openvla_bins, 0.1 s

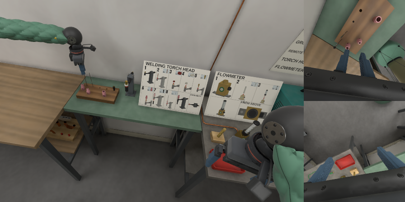R 215 192 387, -10 67 73, -92 -34 19, 110. L -419 -185 872, -10 67 73, 27 73 -63, 27. Base. Camera 1604, 10 -67 -73

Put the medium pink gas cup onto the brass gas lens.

128 128 128 128 128 128 255 118 131 134 131 110 109 62 128 128 128
